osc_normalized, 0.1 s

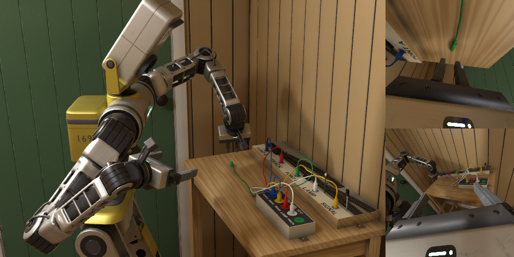R 223 -280 280, 55 82 -18, 81 -57 -14, 110. L 360 317 73, -7 53 -84, -98 -17 -3, 23. Base. Camera 393 -1587 872, -9 93 -35, 100 8 -3

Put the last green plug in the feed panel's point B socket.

[0.000, 0.000, 0.000, 0.000, 0.000, 0.000, -1.00, -0.003, 0.004, -0.031, 0.000, 0.014, -0.017, 0.58, 0.000, 0.000, 0.000]
